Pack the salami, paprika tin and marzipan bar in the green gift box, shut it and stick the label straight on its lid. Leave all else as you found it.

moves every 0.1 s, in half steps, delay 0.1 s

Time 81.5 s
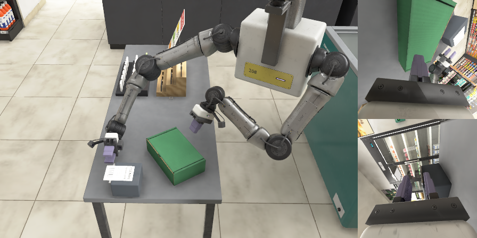C541 R425760483496500400500600500030e464712582 L514744513451582471430443458000e599740486

R497502451
R500502457
R500500464
R498500478
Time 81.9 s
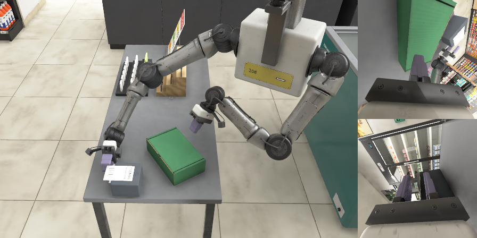C541 R425760473496500400500600500030e466714572 L514744513451582471430443458000e599740486

hold
hold
hold
hold
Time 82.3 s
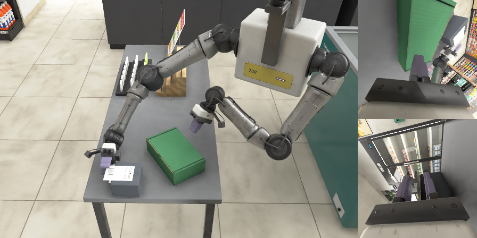C541 R425760471496500400500600500030e467714571 L514744513451582471430443458000e599740486

R500498500500500500470
hold
R500500500
hold
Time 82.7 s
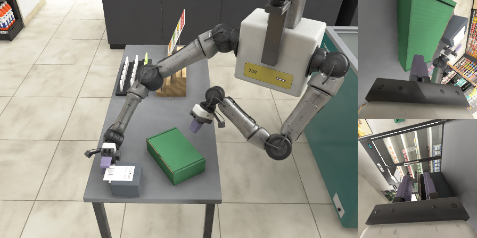C541 R424760471496500400500600500028e467714571 L514744513451582471430443458000e599740486

hold
hold
hold
hold
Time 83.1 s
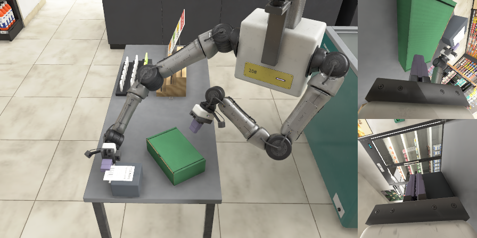C541 R425760471496500400500600500000e467714571 L514744513451582471430443458000e599740486

R500498500
R503486500
R506470501
R507462499
